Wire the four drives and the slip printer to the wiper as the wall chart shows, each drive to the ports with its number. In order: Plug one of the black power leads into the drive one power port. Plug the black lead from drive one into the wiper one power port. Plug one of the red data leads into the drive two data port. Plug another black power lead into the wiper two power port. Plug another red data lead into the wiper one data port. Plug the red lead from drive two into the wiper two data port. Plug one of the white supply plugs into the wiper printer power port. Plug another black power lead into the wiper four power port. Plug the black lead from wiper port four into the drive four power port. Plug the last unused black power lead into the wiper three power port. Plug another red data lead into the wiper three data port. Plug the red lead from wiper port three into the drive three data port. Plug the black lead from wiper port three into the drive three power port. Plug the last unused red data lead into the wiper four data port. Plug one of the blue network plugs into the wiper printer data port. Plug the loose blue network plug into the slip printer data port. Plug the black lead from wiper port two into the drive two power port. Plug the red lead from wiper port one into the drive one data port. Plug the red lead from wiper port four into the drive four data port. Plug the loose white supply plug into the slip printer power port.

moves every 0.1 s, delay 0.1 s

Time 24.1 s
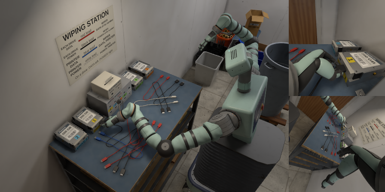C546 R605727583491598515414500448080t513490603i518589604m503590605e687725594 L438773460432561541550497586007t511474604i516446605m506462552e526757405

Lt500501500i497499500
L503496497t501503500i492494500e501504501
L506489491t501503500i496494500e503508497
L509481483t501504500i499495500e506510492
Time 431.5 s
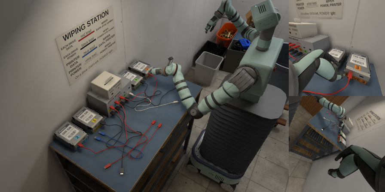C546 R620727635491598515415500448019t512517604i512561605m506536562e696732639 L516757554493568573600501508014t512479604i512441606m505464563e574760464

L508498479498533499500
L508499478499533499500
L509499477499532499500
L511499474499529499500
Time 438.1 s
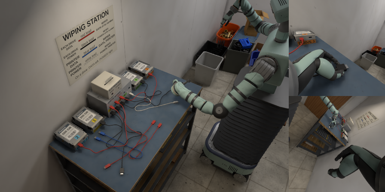C546 R654727655491598515415500448019t512517604i512561605m506536562e729732659 L565783551559567546562500421007t514474603i515445605m506463558e608754464

hold
L501497500
L500485500500498500500m500500498
L498472500500494500500t501486496i502515495m500500498
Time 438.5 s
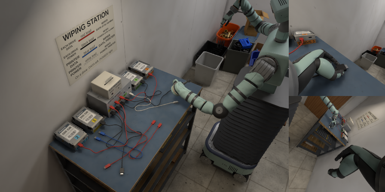C546 R654727655491598515415500448019t512517604i512561605m506536562e729732659 L565782551559567546562500422007t514474603i513445605m506463556e607754463

L492469503500484500500t500492498i501509498m500500498e500494489
L486472506500475500500t500495499i501507499m500499498e503497491
L483479509500471501500t500493498i501508498e503500495
L482487510500470501500t501490497i502510497e504506503
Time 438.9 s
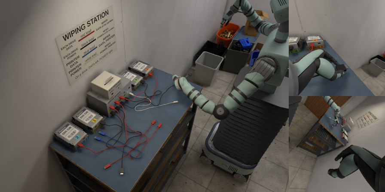C546 R654727655491598515415500448019t512517604i512561605m506536562e729732659 L559770554543567560581499442009t514475604i513445605m506463553e608751459

L482492511500470500500t501487496i502512496e506514512
L482495511501470500500t501485495i503514495e509521523
L482497511501469501500t501483494i502516494
L483497511500468501500t501481493i502518493
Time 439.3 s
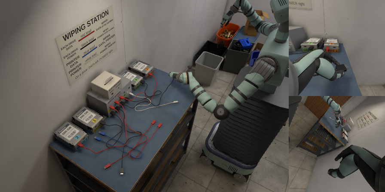C546 R653727655491598515415500448019t512517604i512561605m506536562e729732659 L550767559513567573599499483008t514475604i514446605m506462553e611759467

L484498511499468501500
L483499511499469501500t502482494i503517494
L482499512499469501500
L482499513499468500500
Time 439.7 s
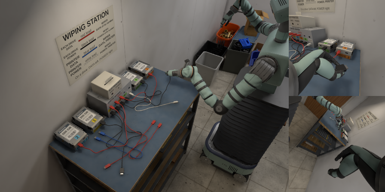C546 R654727655491598515415500448019t512517604i512561605m506536562e729732659 L541766564478567571596500529008t513475604i513446605m506462553e617767489

L482500514500468500500e499494554
L480502515499469500500e487483544
L477504516499470500500e482475545
L475507516499472500500e485471550
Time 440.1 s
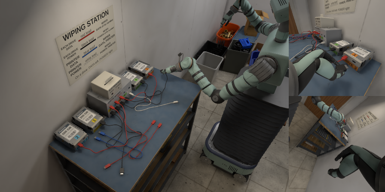C546 R654727655491598515415500448019t512517604i512561605m506536562e729732659 L531767570449567554572500569008t514475604i513446605m506462553e613761510

L480512514499481500500e488473540
L486516511499490500500
L493511504
hold
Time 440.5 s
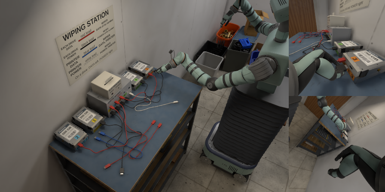C546 R654727655491598515415500448019t512517604i512561605m506536562e729732659 L522773576437567539553501585008t514475604i513446605m506462553e609753522

L501499499500500500500t501485495i503514495
Lt500491498i501508498
Lt500494498i501506498
hold
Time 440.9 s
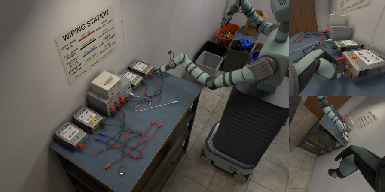C546 R654727655491598515415500448019t512517604i512561605m506536562e729732659 L522773576437567539553501585009t513475604i513445605m506462553e609753522

Lt501493498
Lt501492498i501508498
L501499499
hold
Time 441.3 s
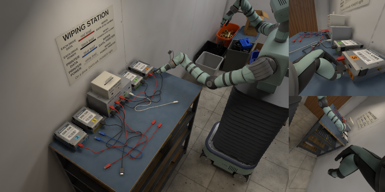C546 R654727655491598515415500448019t512517604i512561605m506536562e729732659 L522773576437567539553501585009t513475604i513445605m506462553e609753522

hold
hold
L497499498500506500500
L494498498500512501500
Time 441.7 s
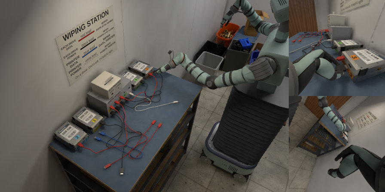C546 R654727655491598515415500448019t512517604i512561605m506536562e729732659 L521774576438567541556501583009t513475604i513445605m506462553e609753521

L493498499501509501500
L495499500501504500500t501490497i502510497
L497498499500501500500t501492498i501508498
L498499499500499500500
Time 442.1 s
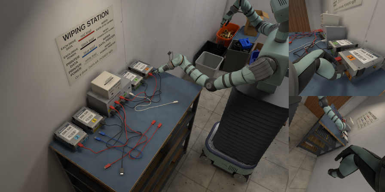C546 R654727655491598515415500448019t512517604i512561605m506536562e729732659 L519773576442567546563501578009t513475604i513445605m506462553e607753518

L499499499500496500500
L499499499500494500500t502491498i502509498
L499499499500492500500t502489497i502511497
L500499500500491500500t503486496i502513496
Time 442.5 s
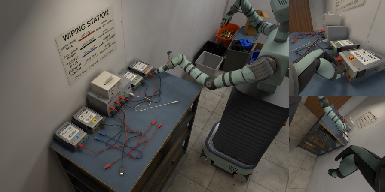C546 R654727655491598515415500448019t512517604i512561605m506536562e729732659 L519773576438567541556501583009t511475604i514446605m506462553e607751521

L500499502500492500500t504484495i502514495
L500498503500493500500t505482494i502516494
L500498502500495500500t506480493i503518493
L499499500
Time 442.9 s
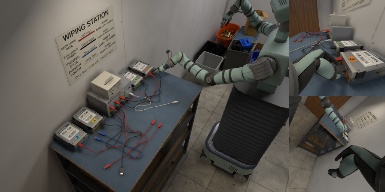C546 R654727655491598515415500448019t512517604i512561605m506536562e729732659 L519773577434567535547501588008t511474603i514446605m506462553e608748527

hold
hold
hold
L499500500504497500500
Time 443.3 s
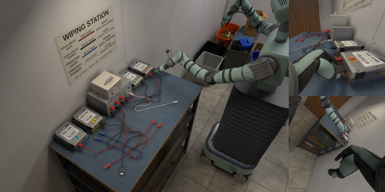C546 R654727655491598515415500448019t512517604i512561605m506536562e729732659 L519773577434567534547501588008t511474603i515446605m506462553e608747527

L499500501508494500500
L499500501509492499500
L498500502507492497500t507481493
L497499502502497499500
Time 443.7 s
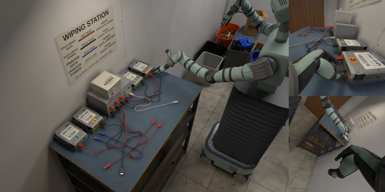C546 R654727655491598515415500448019t512517604i512561605m506536562e729732659 L519774578432564535537490592007t511474603i515446605m506462553e608745530

L497499501497501501500
L497499501500498500500
L497498501505495498500t508482494i501519493
L498499501504496498500
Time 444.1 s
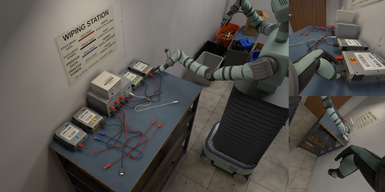C546 R654727655491598515415500448019t512517604i512561605m506536562e729732659 L519773578431564533535489593007t511474603i515445605m506462553e607742532

hold
Lt509481493
hold
L497499499t510476491i504522492
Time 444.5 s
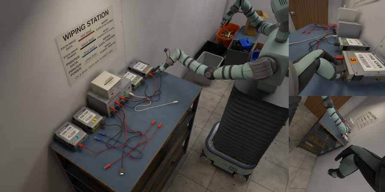C546 R654727655491598515415500448019t512517604i512561605m506536562e729732659 L519774579431565533533488594008t511474603i513446605m506462553e607742533

L496498499499503498500t511466482i507532483
L495498499497506497500t511465480i506534481
L496499500497506497500t509465480i503536478
L496499499498503497500i506535480
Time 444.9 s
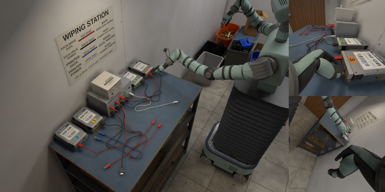C546 R654727655491598515415500448019t512517604i512561605m506536562e729732659 L518773579436568535539490592007t513473603i513446605m506462553e607742532

L495499500502497497500
L494500502505494497500
L494501503502497499500i507534481
L493501503498501500500t507465481i507535480
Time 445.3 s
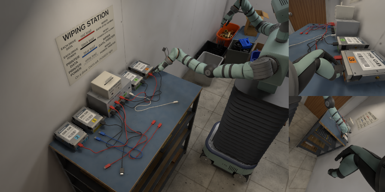C546 R654727655491598515415500448019t512517604i512561605m506536562e729732659 L518773579436569534535487593006t511473603i513446605m506462553e605737534

L493501503500499499500
L495501502504495498500
L498500501504496498500
L498500500502498499500
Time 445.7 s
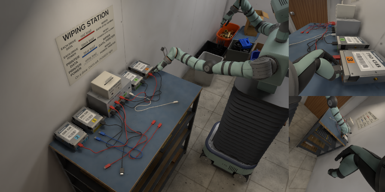C546 R654727655491598515415500448019t512517604i512561605m506536562e729732659 L516773580436570533531484594006t508472603i513445605m506462553e604731537

hold
hold
L499500500t509473488i505528487
L500500499t503490497i501510497
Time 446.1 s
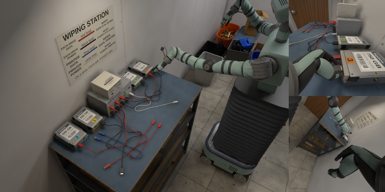C546 R654727655491598515415500448019t512517604i512561605m506536562e729732659 L516773580436570532530484594006t507472603i513445605m506462553e604731537

L500500499t500501500i500499500
L500500499500501501500t500501500
L500501498499505504500t500502500i501499500
L501500497498508507500t500502500i500499500
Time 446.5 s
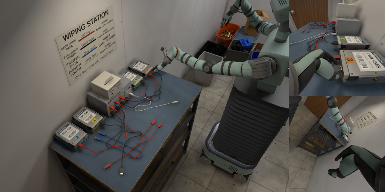C546 R654727655491598515415500448019t512517604i512561605m506536562e729732659 L516774580436569534534485593009t507474603i513442605m506462553e605736535

L506500494498509508500t501508500i500495500m500500501
L510499491498509508500t504510501i500493500m500501505
L512499489498509508500t505508501i500494500m500502506e508531473
L512500489498508508500t504504501i500498500m500501506
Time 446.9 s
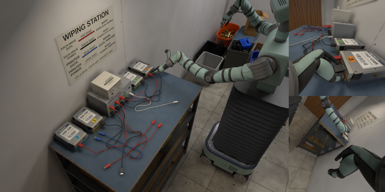C546 R654727655491598515415500448019t512517604i512561605m506536562e729732659 L519774578433562541547493588020t510483604i513436605m506463556e609750525

L512501490498508508500i499502500m500500505
L511500491499508508500m500499504
L507499494499505505500t501500500
L502499497
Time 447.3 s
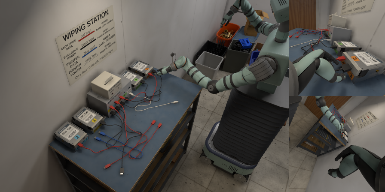C546 R654727655491598515415500448019t512517604i512561605m506536562e729732659 L523774574431556546556500583021t512484604i512438605m506463562e612758516

hold
hold
L500499499t500498500i500502500
Lt500492500i500508500
L500500499t500489500i501512500
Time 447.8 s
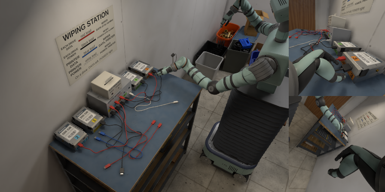C546 R654727655491598515415500448019t512517604i512561605m506536562e729732659 L523774575431556546556501583020t512483604i512439605m506463562e612758516

Lt500489500
L500500499t501498500i501503500
L500500499t501493498i501507498m500500499
L500500499t500498500i500502500m499500500
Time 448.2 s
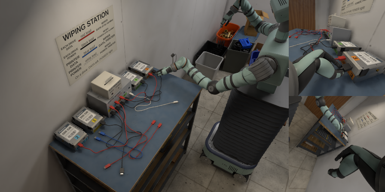C546 R654727655491598515415500448019t512517604i512561605m506536562e729732659 L523775575431556546556500583005t513474604i513449605m506463562e612758516

L500499499t500497499i500504499
L499498500500499500500t500493498i501507498m500500498
L498497501500497500500t500500501i500499501m500500501
L496496502501497500500t500498499i500503499m500501500
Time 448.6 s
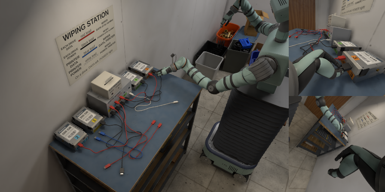C546 R654727655491598515415500448019t512517604i512561605m506536562e729732659 L522775575431556545555501584000t513469603i514453604m505463561e611757517

L495496503501497500500t501492498i501509497m500500498
L493496504500497500500t503487495i503514494m500500497
L492497506500497500500t503488496
L492499506500498501500m500500497
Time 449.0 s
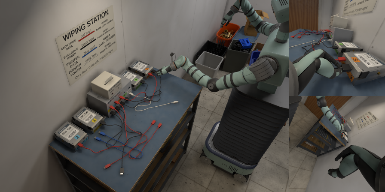C546 R654727655491598515415500448019t512517604i512561605m506536562e729732659 L521774575429557542551500586000t511467603i514453605m505463559e611754521

L493498505500499501500
L492498505m500500497
Li501513495
Lt502491497m500500498
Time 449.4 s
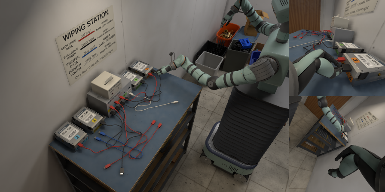C546 R654727654490598515415500448019t512517604i512561605m506536562e729732659 L521774575428557539548501587000t511467603i515453605m505463557e610753522

Lt503491497i502512495m500500498
Lt503492498i502511496m500500498
L493499504t503491497i502512495m500500498
L496499502501502500500t504490496i503514494m500499498
L499499500501504500500t504489496
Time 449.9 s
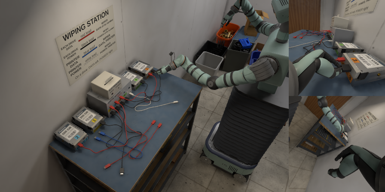C546 R654727655491598515415500448019t512517604i512561605m506536562e729732659 L521774576428557540549501587000t511466603i514453605m505463554e610754522

L502500498501505500500
L504498497501504501500
L504498497500503501500
Lt501491497i499512495
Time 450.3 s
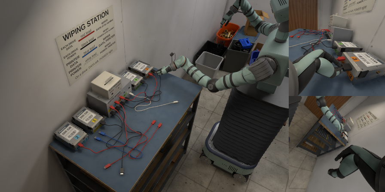C546 R653727655491598515415500448019t512517604i512561605m506536562e729732659 L522774575430556544553500585000t513466603i517453605m505462553e612757518

Lt501490496i499514494
L502497497500500500500t501489496
Li502514494
hold
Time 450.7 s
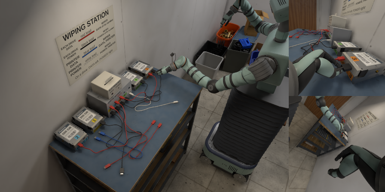C546 R654727655491598515415500448019t512517604i512561605m506536562e729732659 L522774575431556545554500584000t512467603i514454605m505462553e612757518

Lt503488495
Lt502490497i502512496
Lt502494498i501508497
Lt502496499i501506498
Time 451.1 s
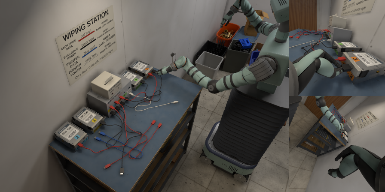C546 R654727655491598515415500448019t512517604i512561605m506536562e729732659 L523774575431556545554500584000t512468603i514454605m505462553e612757517

L500499499t502493498i501508497
Lt502492498i502509497
Lt502490497i502511496
Lt502489496i502513495
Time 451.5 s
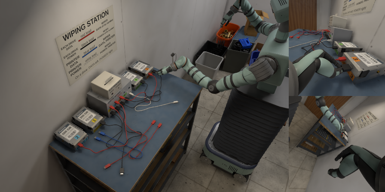C546 R654727655491598515415500448019t512517604i512561605m506536562e729732659 L523774574431557544554500584000t512467604i514454605m505462553e612758517

Lt502488495i502514494
L499499500t503486495i503515494
L498499500
L497499501
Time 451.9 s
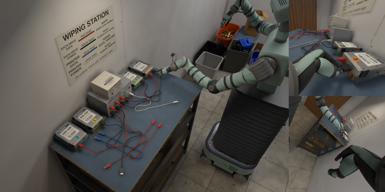C546 R654727655491598515415500448019t512517604i512561605m506536562e729732659 L523774574430557544554500584000t513467604i516454605m505462553e612758517

L495499504
L494499505
Lt499485494
hold
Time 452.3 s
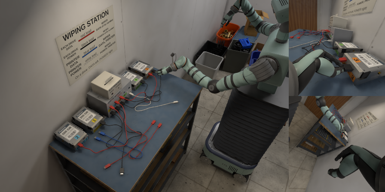C546 R654727654491598515415500448019t512517604i512561605m506536562e729732659 L523774574430556544553500585000t515468604i520455605m505462553e612757518

hold
L498501504500500500500
L500502503500499500500
L501502503500497500500
L501501504500496500500
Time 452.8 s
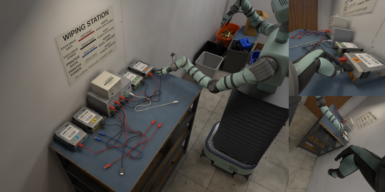C546 R654727655491598515415500448019t512517604i512561605m506536562e729732659 L523774574429556542552500586000t515468604i520455605m505462553e612757519

L498500505500496500500
L496500505500497500500
L495501507
L494501508501500500500
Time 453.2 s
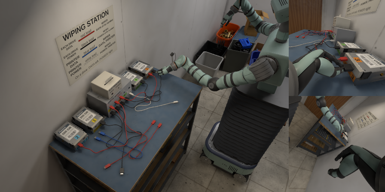C546 R654727655491598515415500448019t512517604i512561605m506536562e729732659 L523775574427556538546501589000t515468604i520456605m505462553e612755522

L494501506
L496500505
hold
hold
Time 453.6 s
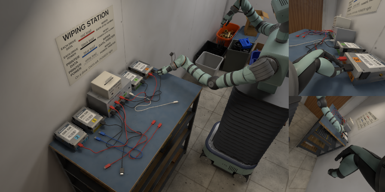C546 R654727654491598515415500448019t512517604i512561605m506536562e729732659 L522775575426556538546500589000t514468604i520456605m505462553e612754523

L497501503500503499500
L499501502500505499500
L501501501499506499500
L502500500500506499500e498505488
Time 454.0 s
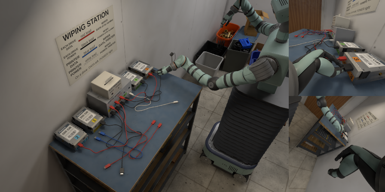C546 R654727655491598515415500448019t512517604i512561605m506536562e729732659 L523775575429557541550500587000t514467604i521456605m505462553e612756521

L502499500500504500500
Lt499490496i495509496
Lt499495498i494505498m500501502
Lm500501503
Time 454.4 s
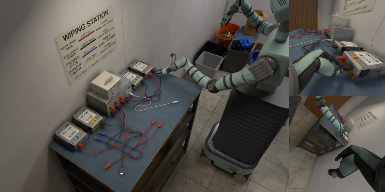C546 R653727655491598515415500448019t512517604i512561605m506536562e729732659 L523775575430557543553500585000t513467604i518455605m505462553e611757518

Lm500501504
Lt502493498i500508497
Li501508497
L501497498t502496498i501504498m500500502
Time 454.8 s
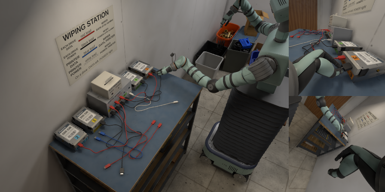C546 R654727655491598515415500448019t512517604i512561605m506536562e729732659 L523775575430557543553500585000t512468604i514455605m505463557e612757518

L500495498t501502500i500497500m500500504
L500496498t501506500i499493500m500500504
L501495497t501507501i499492501m500500504
L503486494i499493500m500500502
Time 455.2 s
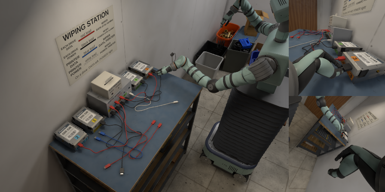C546 R654727655491598515415500448019t512517604i512561605m506536562e729732659 L523774575430557543553500585002t512471604i513451605m505463560e612757518

L504475490500502500500t500503500i499497500
L502467482500512499500i500499500m500500501
L501465473499523498500e491509453
L507473468499529498500e490507438
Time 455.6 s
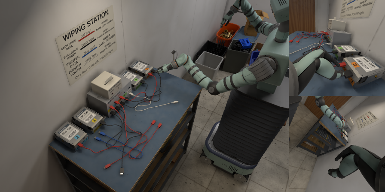C546 R654727655491598515415500448019t512517604i512561605m506536562e729732659 L524763570437558552563500577008t513475604i513446605m505463562e610760506

L513482468499532499500e492503431
L517489470498534499500
L518493472497534499500
L518495474498534499500
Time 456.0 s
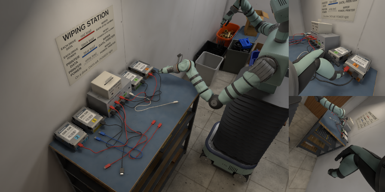C546 R654727655491598515415500448019t512517604i512561605m506536562e729732659 L531756556473562574594501534008t513475604i513446605m505463563e607759477

L519497475498534499500
L519497474498534499500
L520497473498534499500
L521496471498533499500
